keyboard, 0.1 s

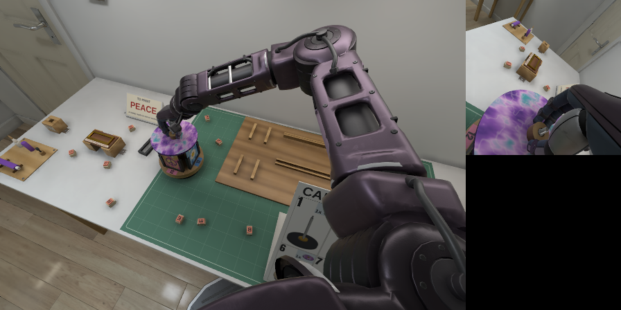R -179 468 419, -2 100 0, -87 -2 49, 18, tips 12 23 105, 20 52 105, 5 54 105, -9 36 47, -18 35 43. Base. Head -26 54. Camera 1427, 0 81 59, 100 0 0

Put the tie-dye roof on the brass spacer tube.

> x14 thumb 0 -7 2 index 1 3 1 middle 0 3 1
